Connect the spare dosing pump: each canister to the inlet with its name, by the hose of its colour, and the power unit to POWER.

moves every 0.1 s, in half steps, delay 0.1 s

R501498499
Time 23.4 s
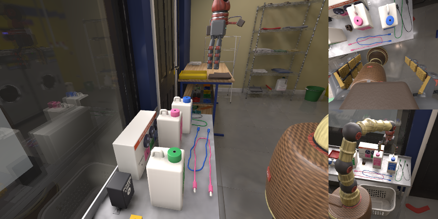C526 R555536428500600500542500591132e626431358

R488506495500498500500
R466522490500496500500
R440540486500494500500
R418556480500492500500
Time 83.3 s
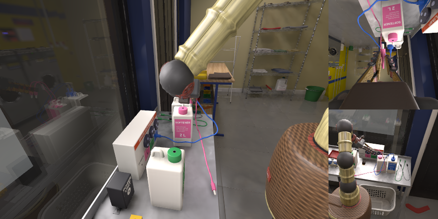C526 R523558401528545585405501530014e583452344

R462504577543506485500
R474530549528504490500
R491540522
R503528506
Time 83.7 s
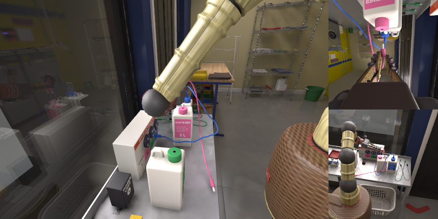C526 R516562414535519592406502535014e563469348

R507510501
hold
hold
hold
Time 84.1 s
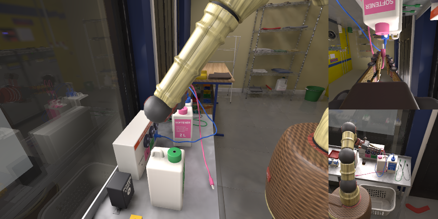C526 R517563414534519592406502535014e563470348

hold
hold
R501496501
hold
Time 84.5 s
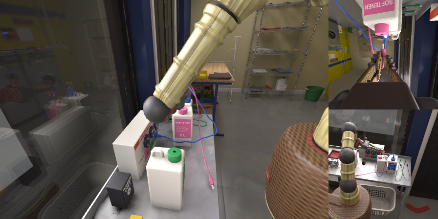C526 R516563414534519592406502535014e563470348

R503498503
hold
hold
hold
R503496500
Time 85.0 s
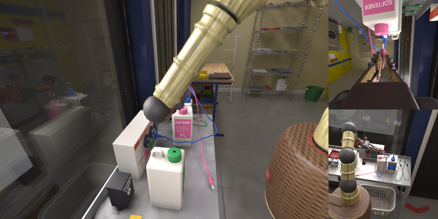C526 R516563415534519592406502535014e562470349

R503498500
R504502501
R504508501
R506508500
R506508500
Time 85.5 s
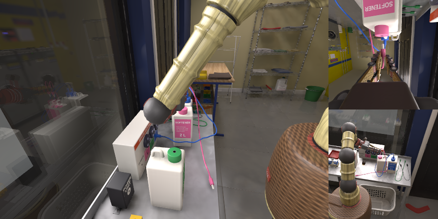C526 R516565414534519592406502535014e562471349

R506508500
R504510501
R504510501
R504508501
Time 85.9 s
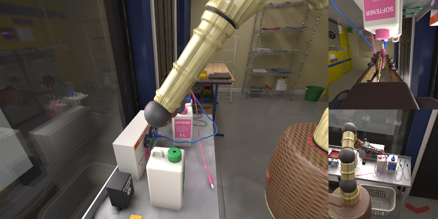C526 R517567414534519592406502535014e561472348

R504508501500498500500
R503510500
R503510500
R503508500
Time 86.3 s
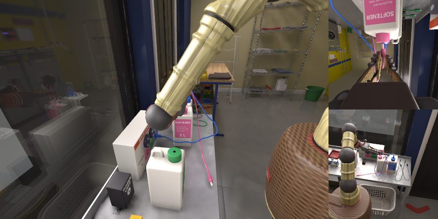C526 R517570414534519592406502534014e560473348

R503508503
R504506501
R504508501
R503506500
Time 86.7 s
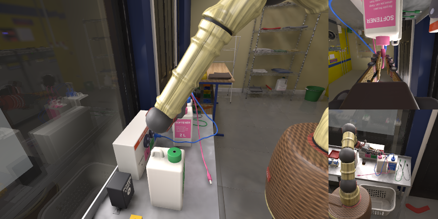C526 R517572414534519592406502534014e559475348

hold
hold
hold
hold
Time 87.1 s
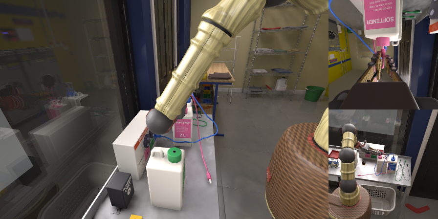C526 R517572414534519592406502534014e558476348

R504504501497502500500
R506508500
R507510501496502502500
R508510500
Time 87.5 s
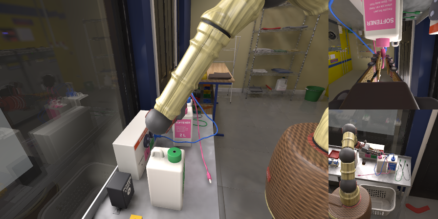C526 R517573414534519592406501535014e558476349

R508508500494502500500
hold
hold
hold
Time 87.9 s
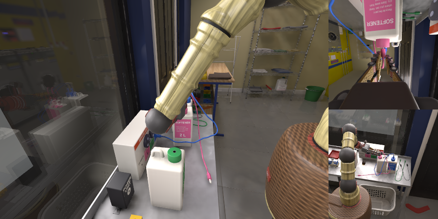C526 R517573414535520592406501535014e558476349

R507510501496500499500
R507512501493498499500
hold
hold
hold
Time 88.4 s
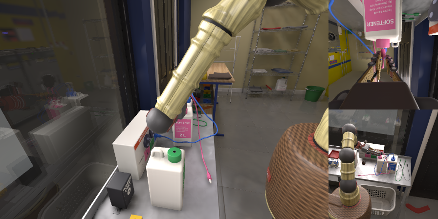C526 R517574414533521592406502534014e559475349

R507512504492502503500
R507510504489500506500
hold
R506506503494500503500
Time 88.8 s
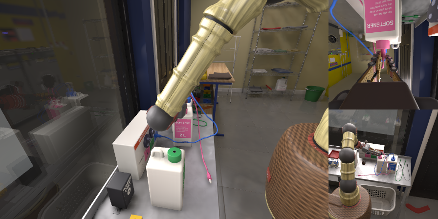C526 R517574415533525591406500534014e560474349

hold
hold
R504500501499500501500
R501496501500498500500
R501494501
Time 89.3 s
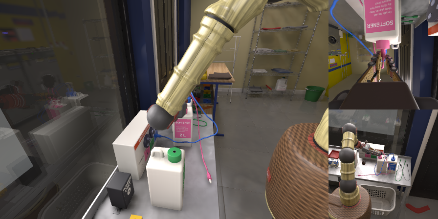C526 R517574415533525591406500534014e560473349

R501494501501498501500
hold
R501494501501500501500
R501494501501500501514
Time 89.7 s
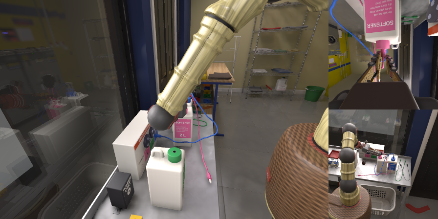C526 R517574415532525591406501533014e560473349

hold
hold
hold
hold
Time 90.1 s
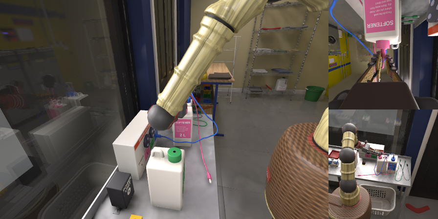C526 R517574415532525591406500533014e560473349

hold
hold
hold
hold
hold
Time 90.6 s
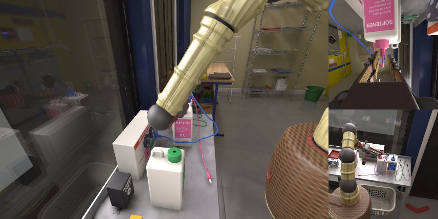C526 R517574415532525591406500533028e560473349

hold
hold
R504496501
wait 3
R495492476
R486486450
R482480422493500502500
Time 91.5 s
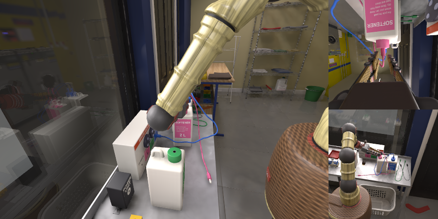C526 R516573410532525591406500533028e560473346

R488484413486498503500
R504492422469494510500
R521504438454492515500
R533510449446490518500
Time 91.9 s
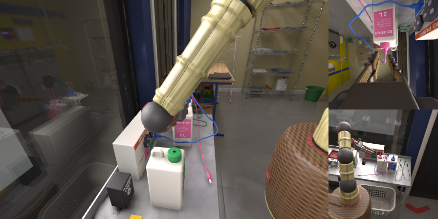C526 R514572395528539588405500530028e564468340

R535520450443488515500
R533528449441488514500
R532534450441488514500
R537546450441488511500
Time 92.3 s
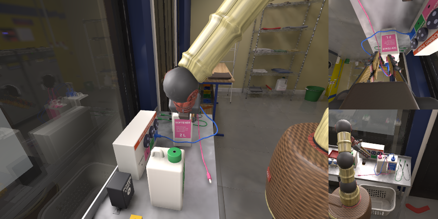C526 R521578383514576564402500521028e587450343

R543558450440488510500
R546570455440490510500
R544578461441490508500
R541582467441488505500
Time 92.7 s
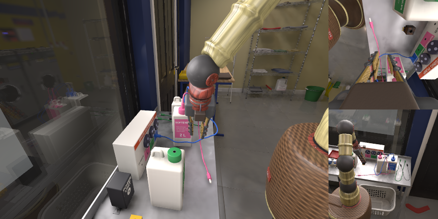C526 R529589374505594534401500514028e595446347

R537582471441488505500
R534578477444490505500
R532576480446492505500
R526574483458492505500
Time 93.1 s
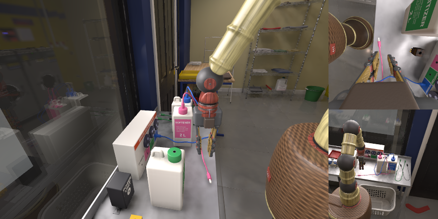C526 R535606368501600496400501506028e592448356

R521574489475496504500
R515568492
R510556495
R506534500
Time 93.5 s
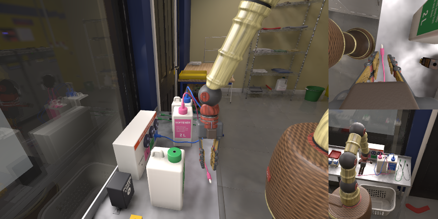C526 R539621366500598481400501503028e584457365

hold
hold
hold
hold
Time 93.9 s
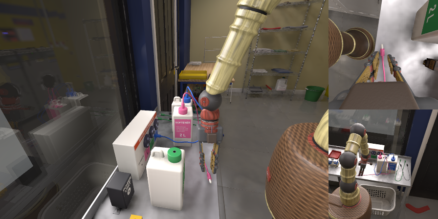C526 R539624366500598481400500504028e581460366

R503500500
R503504500500502500500
R506506500500504500500
R506506500500506503500
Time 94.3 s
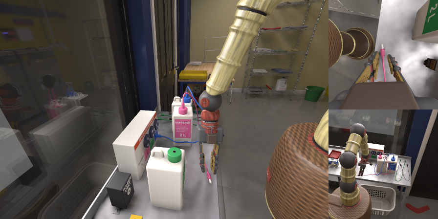C526 R539625366500598481400501505028e580461366

R506506500
R506508500
R504508501
R501508501
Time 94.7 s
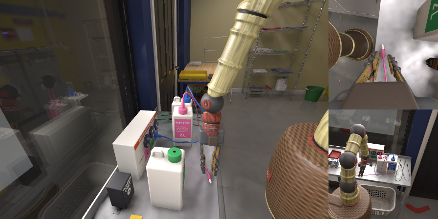C526 R540627366498598481400500507028e580463366

R501506501
R501506501500500500500
R503508500
R503508500
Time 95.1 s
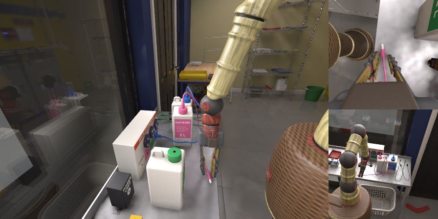C526 R540629366498598481400500507028e579464367

R504508501
R503498500
hold
hold
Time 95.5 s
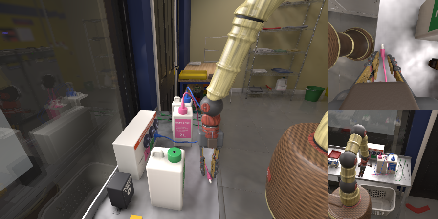C526 R540630366499598481400500507028e578464367

hold
hold
hold
R504498501500500500472
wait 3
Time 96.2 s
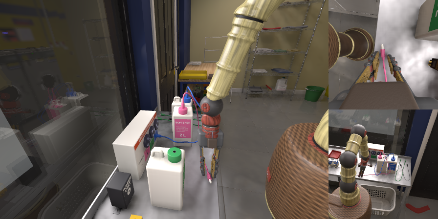C526 R540630366499598481400500507027e579464366

hold
R501496501
hold
hold
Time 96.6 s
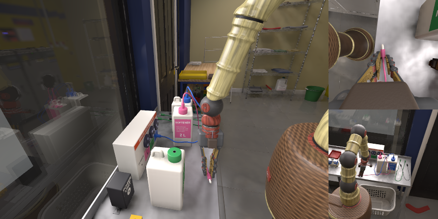C526 R540630366499598481400500507015e579464366

hold
hold
hold
hold
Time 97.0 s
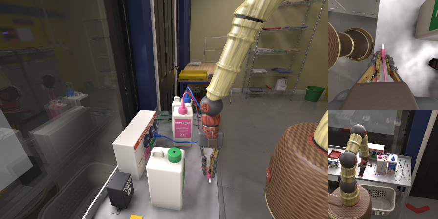C526 R540630366499598481400500507014e579464367

R501478501500514500500
R499456501500532500500
R489434509499548501500
R477428517499556501500
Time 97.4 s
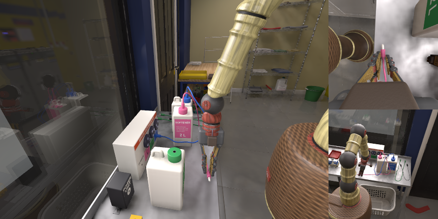C526 R539624366496598482402500521014e584459365

R457434526499560499500
R442450534500562497500
R435462538499562499500
R434468540500562500500
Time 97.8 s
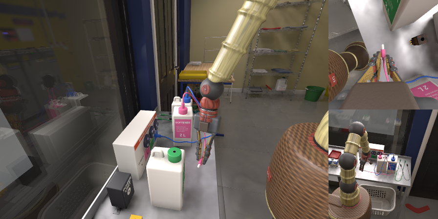C526 R529613372489598485420500560014e586453365

R434474537500562500500
R435482533496560499500
R443494524490560496500
R450502519486560495500
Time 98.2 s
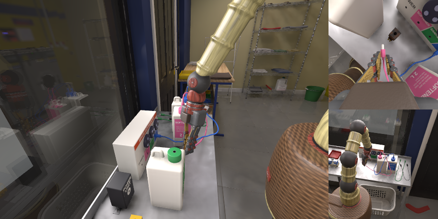C526 R515609379484598488453503588014e581454367

R454510515483560495500
R457514512480558498500
R455518510480558501500
R457520509480556501500
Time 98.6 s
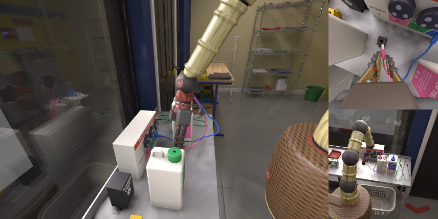C526 R506611381483597484488514598014e576457370

R452524511485544502500
R447526511489530503500
R450524511
R459518512
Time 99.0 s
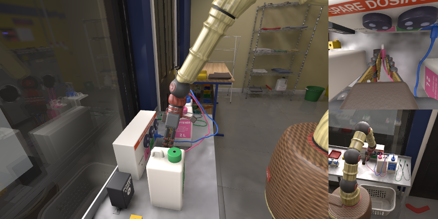C526 R494617384476595479521526594014e567466375

R478508507
hold
hold
hold
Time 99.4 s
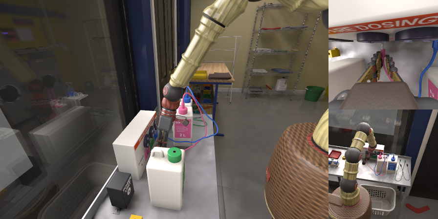C526 R490620385476595479521526594014e565468376

R503498503500502500500
hold
R501498501
hold
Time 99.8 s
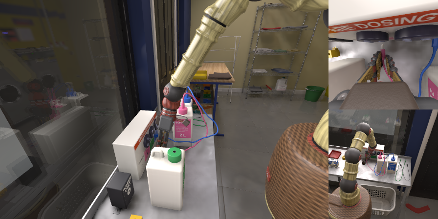C526 R490620385476595480522526594014e565469376

R500496503
R498496509
R495496509
R493496507
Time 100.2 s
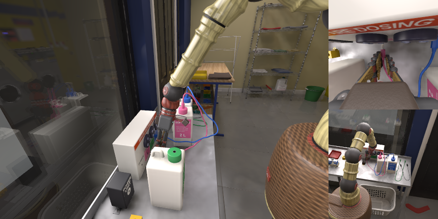C526 R489620386476595480522526594014e565469376

R490496505
R489496503
R490496502
R492496503
